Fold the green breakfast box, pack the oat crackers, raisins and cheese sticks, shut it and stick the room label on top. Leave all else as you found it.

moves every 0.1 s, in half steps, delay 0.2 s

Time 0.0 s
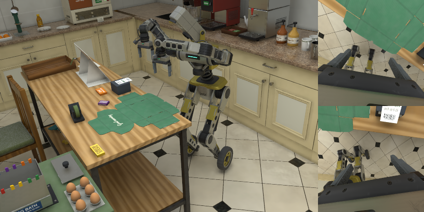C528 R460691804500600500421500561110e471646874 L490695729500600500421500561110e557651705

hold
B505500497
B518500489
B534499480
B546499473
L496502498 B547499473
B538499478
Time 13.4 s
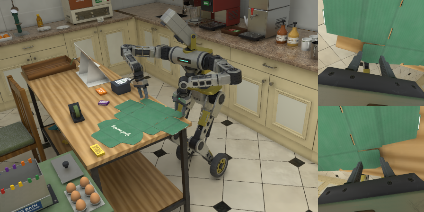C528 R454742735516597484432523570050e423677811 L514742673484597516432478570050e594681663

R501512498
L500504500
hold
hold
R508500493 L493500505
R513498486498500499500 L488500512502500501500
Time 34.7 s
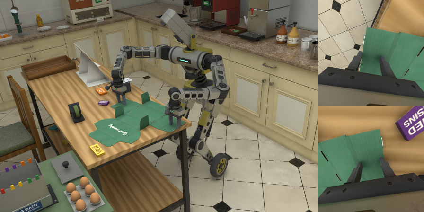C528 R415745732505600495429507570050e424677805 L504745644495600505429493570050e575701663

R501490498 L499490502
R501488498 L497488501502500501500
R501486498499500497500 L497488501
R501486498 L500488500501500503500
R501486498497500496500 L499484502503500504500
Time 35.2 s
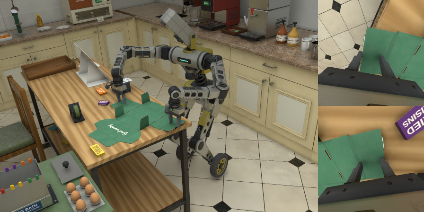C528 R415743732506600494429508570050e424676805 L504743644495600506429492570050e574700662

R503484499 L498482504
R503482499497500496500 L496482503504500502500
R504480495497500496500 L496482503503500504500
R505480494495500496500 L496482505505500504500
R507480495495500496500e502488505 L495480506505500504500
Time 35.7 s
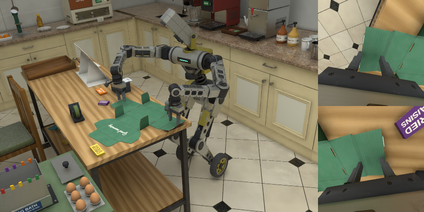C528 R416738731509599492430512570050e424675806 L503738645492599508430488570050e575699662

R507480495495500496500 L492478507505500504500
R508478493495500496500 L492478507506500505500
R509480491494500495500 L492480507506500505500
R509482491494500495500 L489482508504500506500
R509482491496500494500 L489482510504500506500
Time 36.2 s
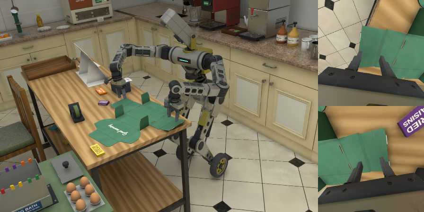C528 R417733729513598488430518569050e424673807 L501733647488598513430482569050e574697662

R508482493495500493500 L491482509506500505500
R496482503490500489500 L504484497513500511500
R483490516485500484500 L517490484516500517500
R471518528485500484500 L530518470515500516500
R467548531488500488500 L534548467510500511500
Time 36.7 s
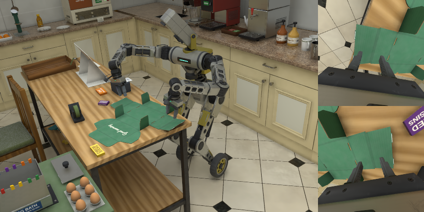C528 R417728729522595479432530567050e424674810 L501728647479595522432470567050e576697662

R476566522 L522566477506498505500
R491566509496500498500 L509566491
R499546502 L503546499500500500500
R500522500 L502520501
R500506500 L500504500
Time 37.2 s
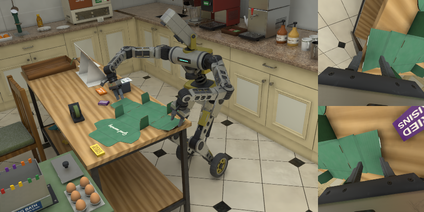C528 R413742734527592473434538565050e423682815 L506742642474593527434463565050e582703663

L500502500
hold
hold
R491500505515498514500 L498498504486500487500
R482500509528498529500e501468465 L497498507474498472500
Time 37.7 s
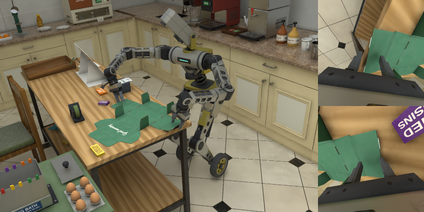C528 R413743734527592473434538565050e423682815 L506742642474593526434463565050e582704663

R487506505529500532500 L494508508470498470500
R496518500525500527500 L496518505475498474500
R502522496515500516500 L496522505485500484500
R504518495 L496518505
R508512493 L491512509
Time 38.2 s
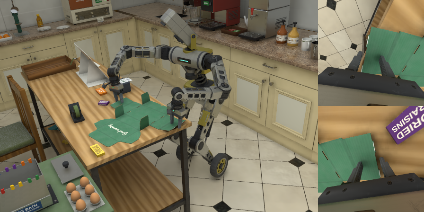C528 R411745735506600494428508569050e423677807 L505745644494600505428492569050e576701663

R515506487 L487506514
R515504487 L489502510
L492500507
R511502490 L492498507
R511500492
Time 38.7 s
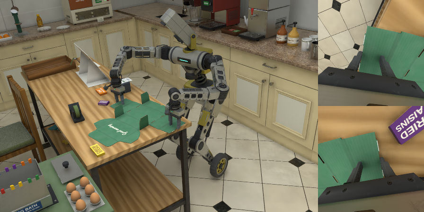C528 R411746734504600495429506570051e423677805 L504746645495600505428493569051e575702663

R511498492 L492496507
R509496491 L492494507
R509492491 L492492507
R509490491 L492492507
R508492493 L489492508
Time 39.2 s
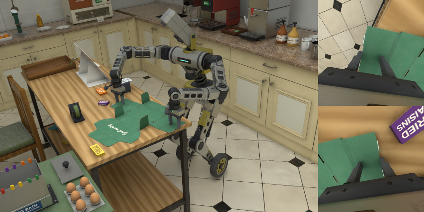C528 R412746734504600496429506570052e423677805 L504746645496600504428494569052e575702663

R508492493 L489492508
R509490491 L491490509
R509488491 L491488509
R511486492495498496500 L491486509505502504500
R511486492 L489486508
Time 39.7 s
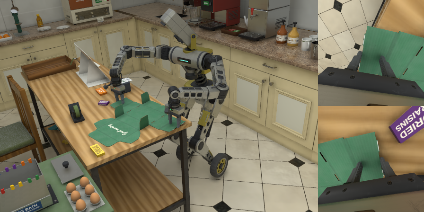C528 R412743734504600496429506570052e424676805 L504743645496600504428494569052e574701663

R511484492495500493500 L489486508506502505500
R510482489495500493500 L489484510505500507500
R510482489495498493500 L489482510505500507500
R510482489494498495500 L489482510505502507500
R511480490495500493500 L489482510507502508500
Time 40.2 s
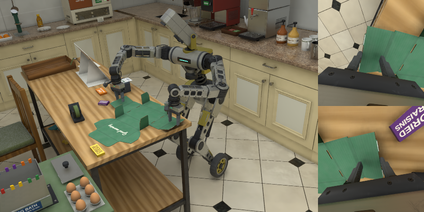C528 R413739733507600494429509570051e424675806 L503739646494600506428491569051e574699662

R512478488493500492500 L488480512507502508500
R512478488493500492500 L488480512507500508500
R511478490493498492500 L488478512507500508500
R512480488493498492500 L485480513507502508500
R513480486492500494500 L485480513506502505500
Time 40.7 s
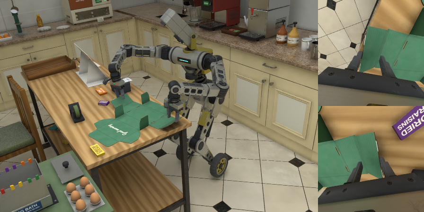C528 R414734731511599490429515569051e424674807 L501734647489599510429485568051e574698662

R513480486494500495500 L485482513506500505500
R511482490493500492500 L489482510507500508500
R500482500486500487500 L501484498513500515500
R484490515482500482500 L516490485517500519500
R472518526484500483500 L528518474516500517500
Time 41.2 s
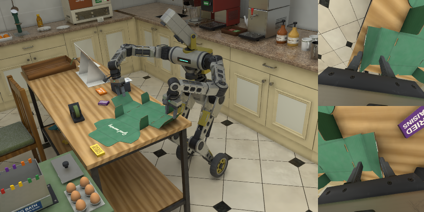C528 R417729729518597482431526567050e424674809 L499728649482597517430475567050e574697662

R466546530488500488500e498524532 L533546469512500512500
R476564522495500493500 L522564477
R491564509 L509564491
R499546502 L503546499500500500500
R498522499 L503522499
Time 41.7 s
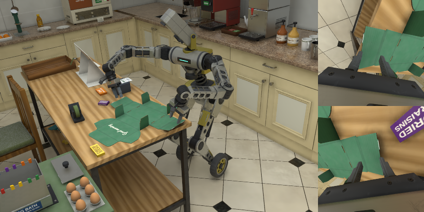C528 R411738735527593474434538565050e423681815 L504738644473593526433463564050e581703663

R500506500 L501506498
hold
hold
hold
R511498490 L489498510
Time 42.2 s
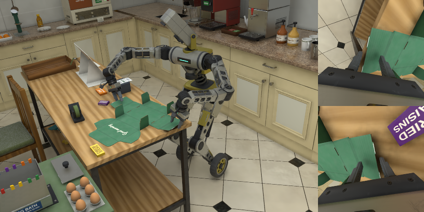C528 R411743735527593474434538565050e423682815 L505742644473593526433463564050e582704663

R521492479 L479492521
R525468476 L475468524
R525442476 L474442525
R528428474 L471428528
R533428469 L467428531
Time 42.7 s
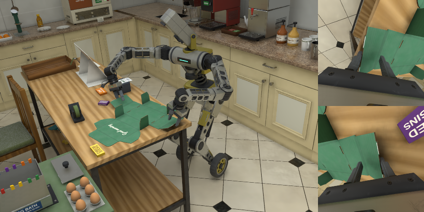C528 R416735730527593474434538565050e423680813 L500734649474593526433463564050e579702663

R536432466e504468473 L464432534
R537438465e506466470 L462438537
R541444462502500501500 L459444538498500499500
R541450462506500505500 L459452538495500496500
R542458460509500509500 L457460539491500491500
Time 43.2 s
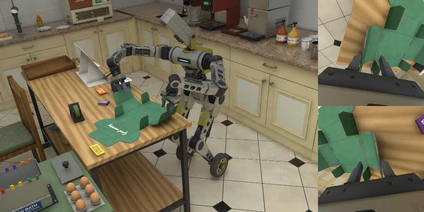C528 R424719722527593475434537565050e424672806 L491719657474593525433464565050e569695662

R544468459510500511500 L456468541488500488500e443458508
R540478464508500511500 L460478536490500489500e454458509
R528488474507500508500 L472486526493500492500e471466506
R496502503505500504500 L504500497e508482497
R465514532 L535512468e538498490
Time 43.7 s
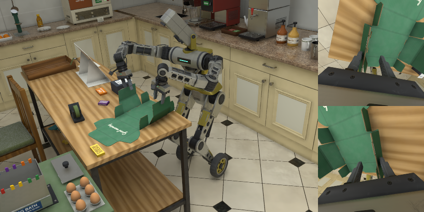C528 R434711712518597483431525568050e428664793 L481711667483597517430476567050e557686664

R444524551 L556524449e555508487
R440528555 L558528444e558516490
R442526556502500501500 L558526444498500499500
R450516549503500504500 L552516452497500496500
R470484530505500504500 L531484473495500496500
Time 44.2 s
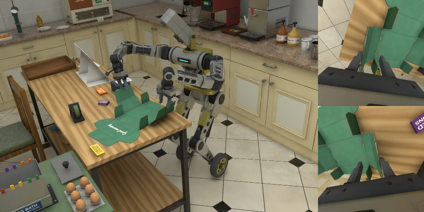C528 R420718725517597484431524568050e425668804 L495717653483597516430477568050e569688662

R494454504505500507500e504492502 L504454495495500493500e488462501
R527454467508500511500e515460454 L472454526491500491500e462452506
R547478436512500512500 L446474552490500489500e446454511
R528504414507500517500 L436500563490500489500e439468515
R496524403499500520500 L435514566493500492500e439480517
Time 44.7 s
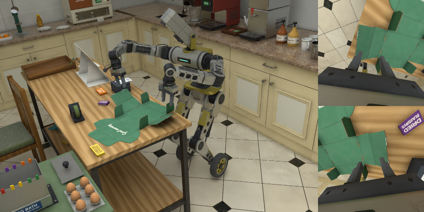C528 R423710721510599490429515569050e428663797 L492710657489599510429485569050e565679663

R474538398494502522500 L436526569494500495500e440498518
R466542395492502521500 L438532568494500495500
R463544393492500521500 L438536568495500493500
R464542400492500521500 L438536568495500493500
R477526438 L441534567494500495500
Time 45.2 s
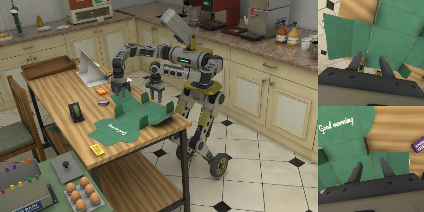C528 R416720692491599487428502569050e437667772 L474718676497600503428496569050e547678668

R489510477 L447530559495500496500
R495500497498500504500 L466520539496500498500
L482510518
hold
L500500500
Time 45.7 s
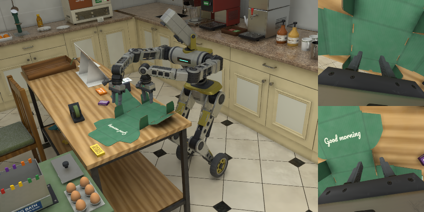C528 R414722686486598485428500569050e442670763 L464723687500600500428500569050e535679676

hold
hold
R499516502500500500480 L499546502500500500540
R499534502 L498590504500500500540
R499544502 L498608504501500498540
R499542502 L496592503500500500514
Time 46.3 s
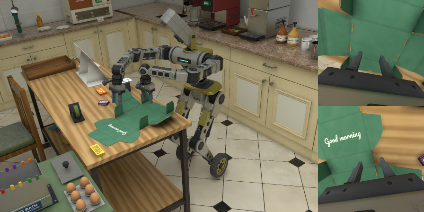C528 R414724687486598485428500569030e441671764 L464729688500600500428500569071e535684675

R499536502 L498568504
R499532502 L500544500
R499522502 L501522498
R497516501 L501526498
hold
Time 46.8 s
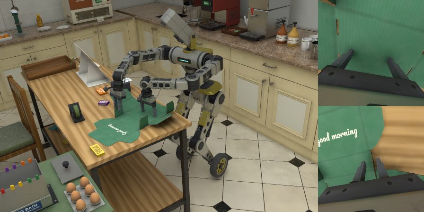C528 R414734687486598485428500569030e440675765 L464746688499600500428500569100e535691676

hold
hold
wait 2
R497502496
hold
hold
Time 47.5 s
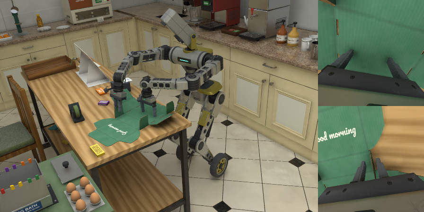C528 R414735687486598485428500569030e440676764 L464746688500600500428500569100e535691676

hold
R499504497500500500495
hold
R496502498501500498495
R496502498501500498495
R499502497500500500495
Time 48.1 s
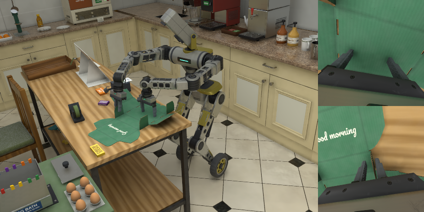C528 R413735687486598485428500569020e440676764 L464746688500600500428500569100e535691676

R499504497500500500495
R496502498500500500495
R498502499500500500495
R498502499500500500496
R498502499500500500497
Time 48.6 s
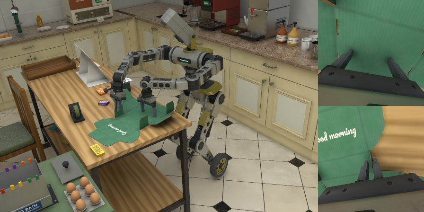C528 R414735687486598485428500569008e440676764 L464746688500600500428500569100e535691676

hold
R499504497501500498497
hold
hold
R504500497494500504500
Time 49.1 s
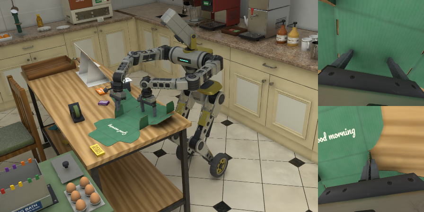C528 R413735687485598485428500570002e440676764 L464746688500600500428500569100e535691676

R506494501484500515500
R515488510481500515504
R522484519488498507500
R533484529
R541486535502498496504e488472534
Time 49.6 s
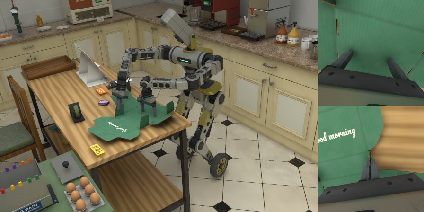C528 R416733690475593475428500570002e434671774 L464746688500600500428500570100e535691676

R544492537e491472533
R544500537
R544510537
R543520534
R540530533
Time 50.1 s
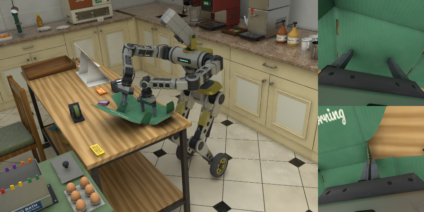C528 R424731699474593474429500570003e431665783 L464746689500600500429500570100e535691676

R535540528
R530546521
R523552516
R518552509
R510548503
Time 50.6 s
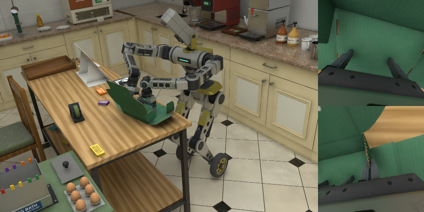C528 R431738706474593475429499570003e430666786 L464746689499600500429500570100e535691676

R505540498
R502534496
R500526496
R498522495
R498522495502498496500
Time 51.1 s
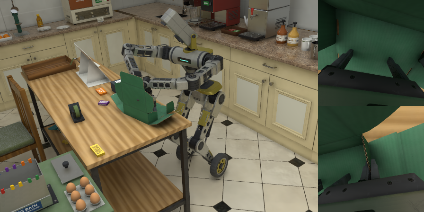C528 R432742707475593475429500570003e429668786 L464746688499600499428500569100e535691676

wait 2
L501482498501498498476
L502438496
L500406496502494501500
L505408494502484501500
L510432485500464500500
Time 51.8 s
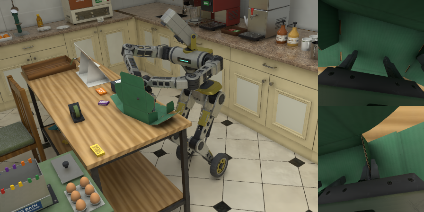C528 R432742706475594475428500570003e429668786 L464738688500600500427500569076e535686675

L517452479500446500500
L520464476501436498500
L522468473500434500500
L526480468500436500500
L531490464500436500500
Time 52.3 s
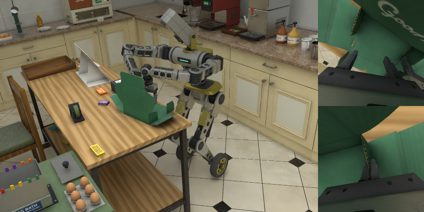C528 R432742706475594475428500570002e429668786 L469721683500600500404500527076e539679673

L535502459501436498500
L539510457501436498500
L541516453500438500500
L536514457500442500500
L522510473500462500500
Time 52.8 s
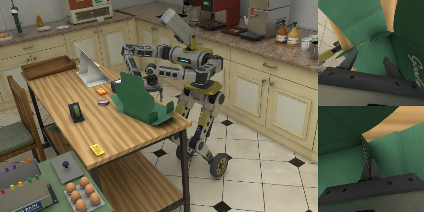C528 R432742706475594475428500570002e429668786 L479721672500600500405500469076e549679667

L508506488500484500500
hold
hold
hold
hold
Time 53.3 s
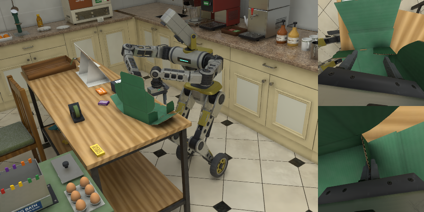C528 R432742706475594475428500570002e429668786 L482722668500600500412500453076e553680666

hold
L497504496
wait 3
L495514497
L494524495501498498500
L495528496
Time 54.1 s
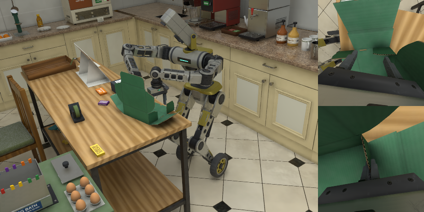C528 R432742706475594475428500570002e429668786 L481724668500600500412500453076e552680666

L499526497
L500524500
L502522501
L501518503
L501520503
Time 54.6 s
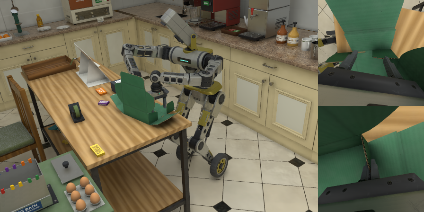C528 R432742706475594475428500570002e429668786 L481728668499600499413499452076e553683666

L501520503
hold
hold
R502508501502498496528
R504496502
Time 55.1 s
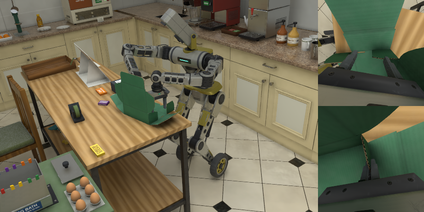C528 R432742706475594475428500570002e429668786 L481729668498600498413497451076e553683665

R505478504
R507458508500500500500 L503520504504502495500
R515436516
R522420524e506454529
R535424539496500503500e505452540
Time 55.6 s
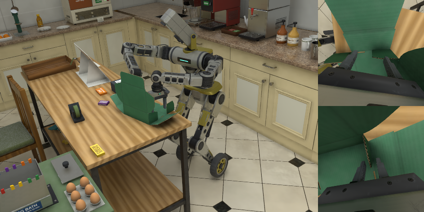C528 R435732709476594475428500569030e429664789 L481729668497600498413497451076e554683665

R546442551495500506500e503460548
R553466561491498509500e501472549
R557486565489498510500e500480547
R559504566485500513500
R554518559484500515500
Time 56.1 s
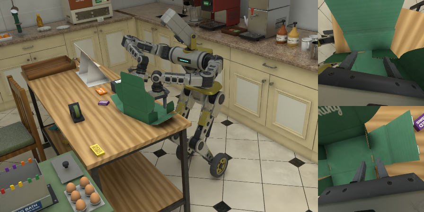C528 R447720722471590468427501568030e430655801 L481729668497600498413497451076e554683665

R535516537491500509500
R515508516496500503500
hold
R500504500
hold
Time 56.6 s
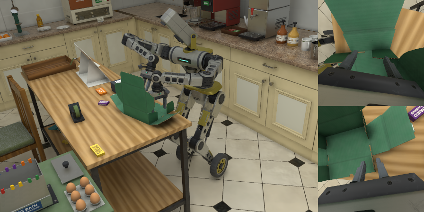C528 R456723731464585461427501569030e430654804 L481729668497600498413497451076e554683665

hold
R499524497
R499546497
R498556499 L501518503
R498548499
R498534499e500510487
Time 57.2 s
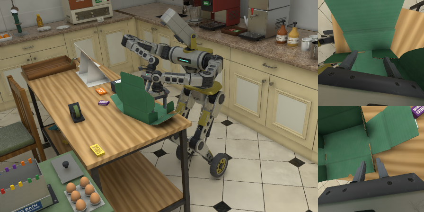C528 R456730731464585461427501569030e429658801 L481729668497600498413497451076e554683665

R499518497e502502492
hold
R498502499
hold
hold
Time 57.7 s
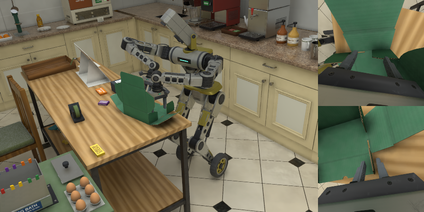C528 R455735731464585461427501569030e429660799 L481729668498600498413497451076e554683665

R498502499500500500494
hold
R498502499500500500494
hold
R501500498500500500494
hold
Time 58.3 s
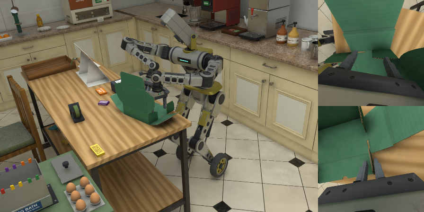C528 R455735731464585461427501568019e428660799 L481729668498600498413497452076e554683665

R499502497502500501496
R498502499
R498502499500500500497
hold
R499500497502498496500
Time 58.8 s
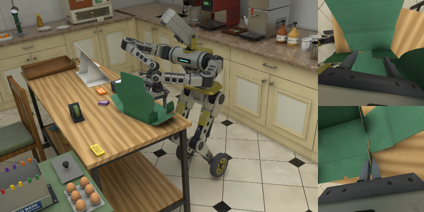C528 R455735731464585462427500569003e429660799 L481729668498600498413497452076e554683665

R495496493512498488500
R488492488524500478497
R485490484529500472500
R485492481529500472500
R486494482529500472504
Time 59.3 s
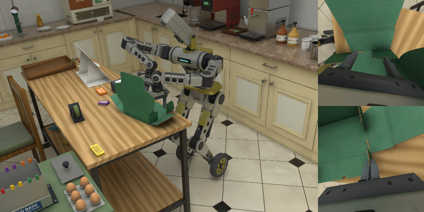C528 R454733730474592472427500568002e429658800 L481729668497600498413497451076e554683665

R485494481529500472500
R485496481529500472500
R485498480529500472500
R485500480529502472500
R485502480526502473500
